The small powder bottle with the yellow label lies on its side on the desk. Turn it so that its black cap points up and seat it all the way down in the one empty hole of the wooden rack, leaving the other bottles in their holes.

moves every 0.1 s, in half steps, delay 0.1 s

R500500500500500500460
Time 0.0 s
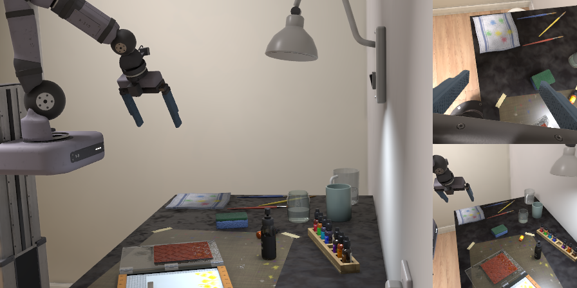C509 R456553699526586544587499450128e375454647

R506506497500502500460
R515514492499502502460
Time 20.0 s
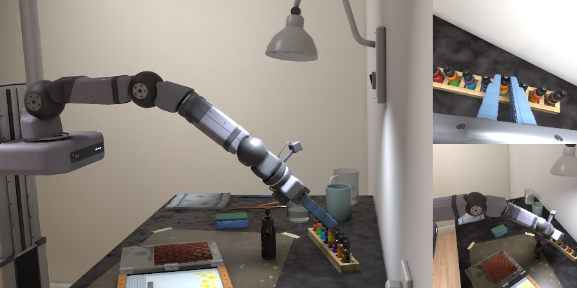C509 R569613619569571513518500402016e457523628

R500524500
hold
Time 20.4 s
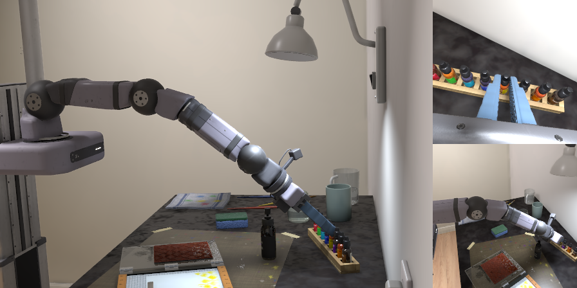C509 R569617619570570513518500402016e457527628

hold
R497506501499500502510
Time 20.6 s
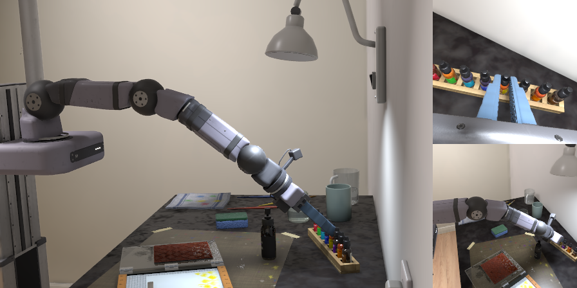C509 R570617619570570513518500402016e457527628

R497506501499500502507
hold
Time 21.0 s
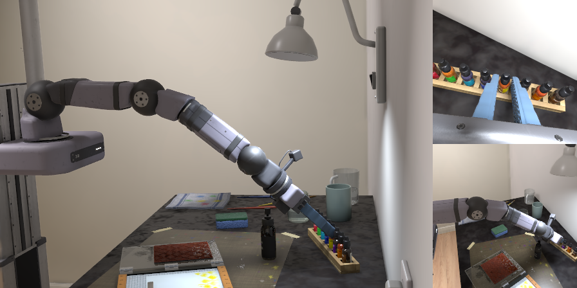C509 R569618619569571512518500402023e457527628

R492488498
R482480495
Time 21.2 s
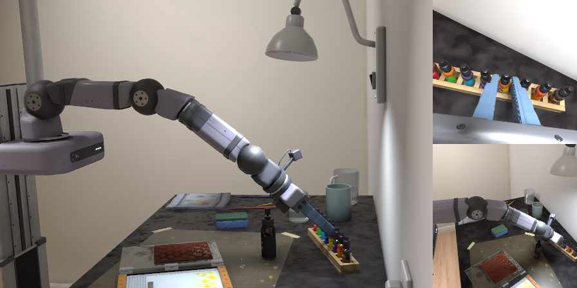C509 R569618619569571512518500402023e457527628

R469466495501500498500
R455454494
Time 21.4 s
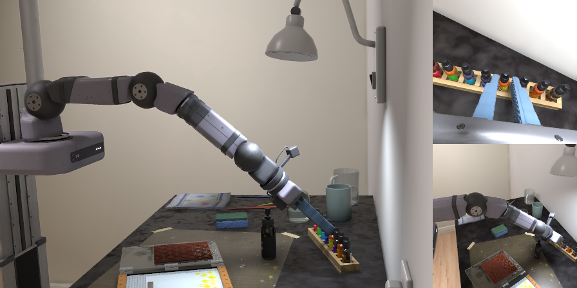C509 R567615619569571512518500402023e457523628

R449448493
R449450493500500500540
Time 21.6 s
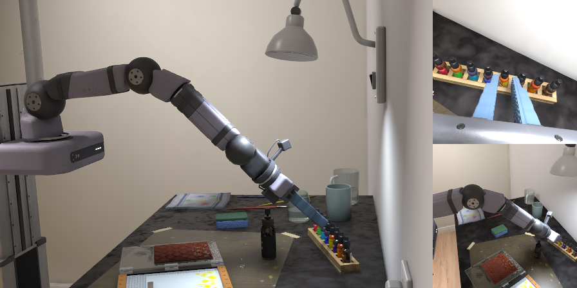C509 R562610618570570512518500402023e455514627

R460460495500500500540
R472474497500500500540
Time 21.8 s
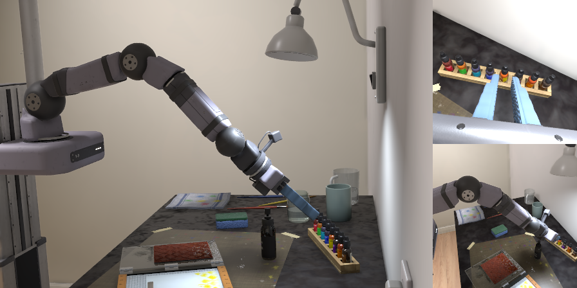C509 R556604617570570512517500401023e453505626

R487488500499498502540
R496496500499498502540
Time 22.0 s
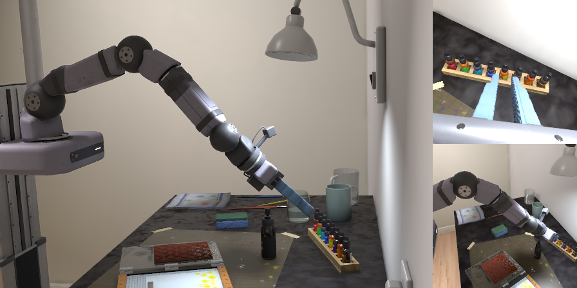C509 R554602617570570512517500402023e451500626

R500500500502500501535
hold
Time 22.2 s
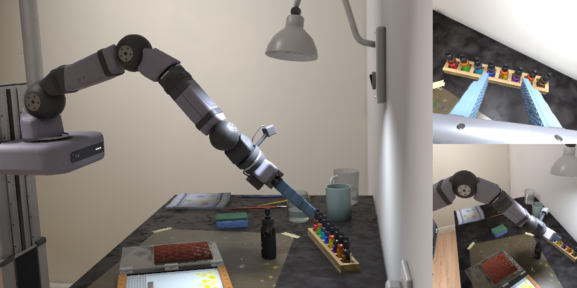C509 R554602617570571512518500402063e450500626

R500500500500500500500
hold
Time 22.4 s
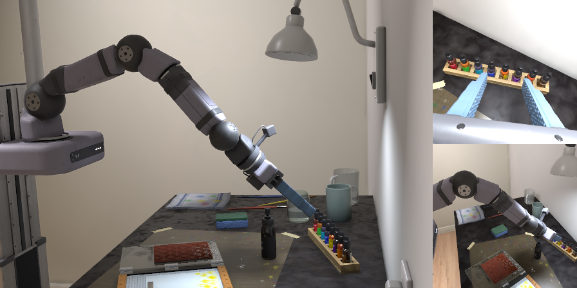C509 R554602617570571513518500402064e450500626

hold
hold
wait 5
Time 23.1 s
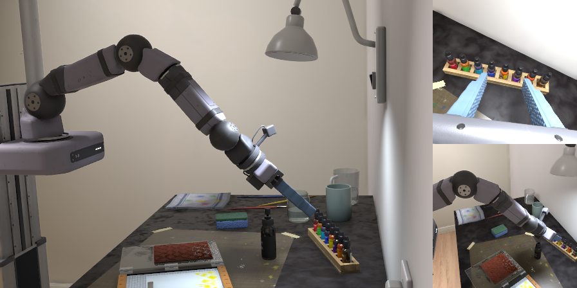C509 R554602617570571513518500402064e450500626

hold
hold
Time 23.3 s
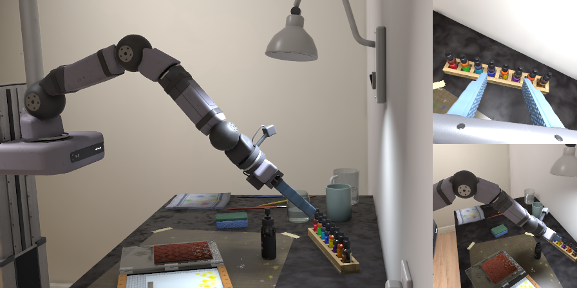C509 R554602617570571513518500402064e450500626

hold
hold
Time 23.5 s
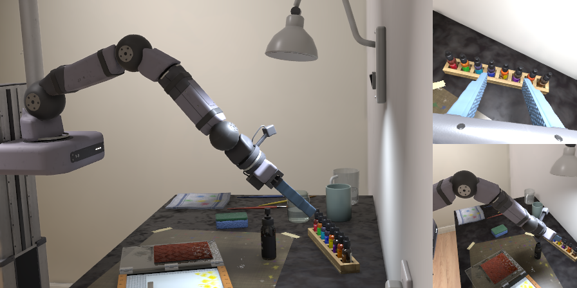C509 R554602617570571513518500402064e450500626

hold
hold
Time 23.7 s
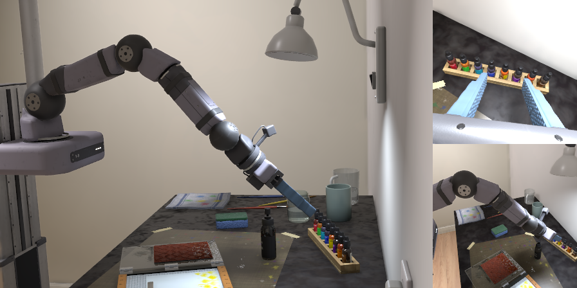C509 R554602617570571513518500402064e450500626

done
